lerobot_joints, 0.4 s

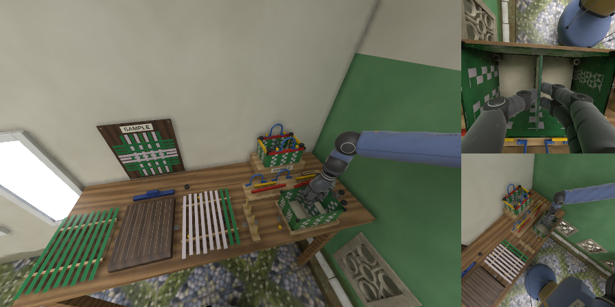R joints 103 63 -122 119 -67 -2 39, 602 -402 131, -2 5 -100, -24 97 6, 0, tips 0 -11 176, 15 12 178, -15 12 178. Torso joints 801. Base. Camera 141 -6 826, 76 3 -65, 4 -100 -1
{"j1.pos": 102.5, "j2.pos": 63.1, "j3.pos": -122.1, "j4.pos": 118.8, "j5.pos": -67.3, "j6.pos": -2.5, "j7.pos": 39.3, "grip.pos": 0, "thumb_x.pos": 0.0, "thumb_y.pos": -10.6, "thumb_z.pos": 176.3, "index_x.pos": 15.2, "index_y.pos": 11.9, "index_z.pos": 177.9, "middle_x.pos": -15.2, "middle_y.pos": 12.2, "middle_z.pos": 177.9, "t1.pos": 800.8, "forward.pos": 0.0, "left.pos": 0.0, "turn_left.pos": 0.0}

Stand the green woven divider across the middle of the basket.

{"j1.pos": 102.1, "j2.pos": 63.1, "j3.pos": -121.9, "j4.pos": 118.6, "j5.pos": -67.1, "j6.pos": -2.7, "j7.pos": 39.1, "grip.pos": 0, "thumb_x.pos": 0.0, "thumb_y.pos": 8.1, "thumb_z.pos": 167.2, "index_x.pos": 15.2, "index_y.pos": -2.7, "index_z.pos": 171.6, "middle_x.pos": -15.2, "middle_y.pos": -2.4, "middle_z.pos": 171.6, "t1.pos": 800.7, "forward.pos": -0.1, "left.pos": 0.2, "turn_left.pos": 0.0}
